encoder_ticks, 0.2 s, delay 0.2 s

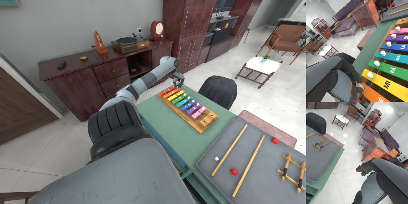R joints -31 69 75 126 94 -99 12, 336 -502 365, 0 0 -100, 100 0 0, 96, tips 17 -13 122, 29 106 123, 6 107 125, -18 107 121. L joints 14 59 8 78 73 -72 -30, 567 558 79, -1 -1 -100, -95 32 0, 5, tips 16 -35 123, 25 -59 125, 6 -54 124, -13 -42 57. Torso joints 599. Base. Head 62 46. Camera 88 71 575, 33 61 -72, 88 -47 0
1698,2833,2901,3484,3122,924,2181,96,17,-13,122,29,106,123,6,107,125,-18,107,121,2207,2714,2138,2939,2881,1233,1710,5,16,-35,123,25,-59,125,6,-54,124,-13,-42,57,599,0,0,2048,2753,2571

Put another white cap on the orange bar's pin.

1698,2834,2900,3483,3122,924,2181,96,17,-13,122,29,106,124,6,107,125,-18,107,121,2208,2709,2133,2935,2875,1240,1707,0,18,-43,121,25,-53,123,6,-51,122,-13,-41,58,599,0,0,2048,2753,2571
